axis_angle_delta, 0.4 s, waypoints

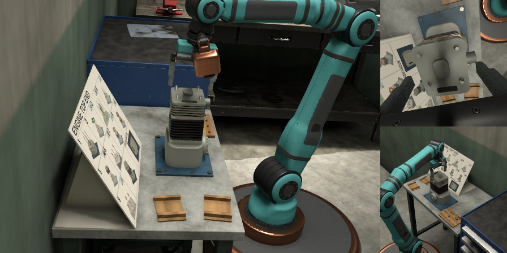R 435 103 248, 8 2 -100, -100 5 -8, 107. Camera 665 1305 728, -17 -88 -45, -98 15 9

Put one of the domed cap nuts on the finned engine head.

position: -3.9 -6.5 0.2; rotation: -0.02 -0.96 0.28 25.6; gripper: 4.7
